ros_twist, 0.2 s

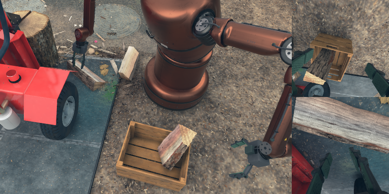R 595 -503 168, 34 10 -93, -66 73 -16, 52. L 362 708 443, 21 -29 -93, 80 60 0, 138. Camera 945 672 1416, -40 -42 -82, -79 61 7

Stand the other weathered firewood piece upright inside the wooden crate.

right_twist: {linear: {x: -0.009, y: -0.099, z: 0.011}, angular: {x: -0.34, y: 0.03, z: 0.59}}
right_gripper: {position: 0.050}
left_twist: {linear: {x: 0.002, y: -0.001, z: 0.000}, angular: {x: 0.00, y: 0.00, z: 0.00}}
left_gripper: {position: 0.138}
